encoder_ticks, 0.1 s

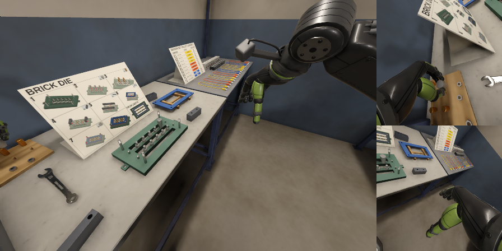R joints 111 48 -74 112 82 -98 61, 457 -182 231, 0 0 -100, 100 0 0, 96, tips 15 -12 123, 21 106 124, 4 106 125, -13 107 122, -28 104 102. L joints 97 88 -75 66 99 -78 -30, 421 635 131, 1 1 -100, -99 14 -1, 17, tips 15 -29 124, 24 -61 126, 7 -62 125, -10 -41 57, -22 -41 52. Torso joints 310. Base. Camera 108 2 441, 78 0 -62, 0 -100 0
3309,2600,1208,3321,2977,937,2747,96,15,-12,123,21,106,124,4,106,125,-13,107,122,-28,104,102,3151,3046,1200,2802,3178,1163,1705,17,15,-29,124,24,-61,126,7,-62,125,-10,-41,57,-22,-41,52,310,0,0,2048

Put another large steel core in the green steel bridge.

3309,2599,1208,3320,2977,938,2747,96,15,-12,123,21,106,124,4,106,125,-13,107,122,-28,104,102,3138,3121,1210,3014,3170,1180,1849,2,17,-49,118,22,-50,122,6,-54,121,-10,-41,57,-21,-42,51,310,0,0,2048
